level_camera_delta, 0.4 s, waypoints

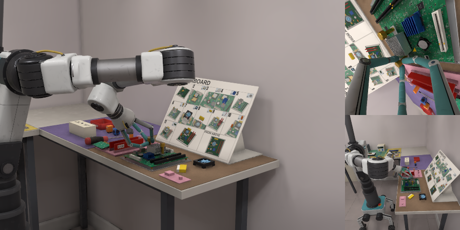R -92 458 1640, 49 67 56, -87 34 35, 11, tips 0 -17 199, 4 2 196, -13 6 199. Base. Camera 510, 0 21 98, 100 0 0

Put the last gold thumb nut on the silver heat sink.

R500500500500500500508t500496500i504502500m496502500 B500500500
